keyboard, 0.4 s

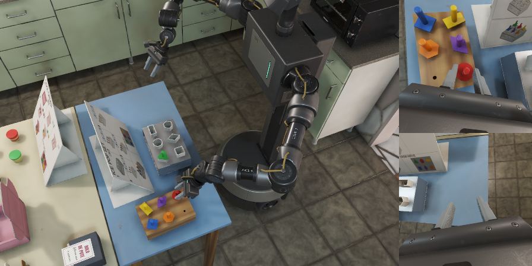R -227 1316 1308, -47 81 -35, -59 0 80, 52. L -65 1406 678, -57 82 -3, -6 0 100, 35. Camera 1501, 2 82 58, 100 -2 0

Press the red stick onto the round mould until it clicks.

L> a2 f2
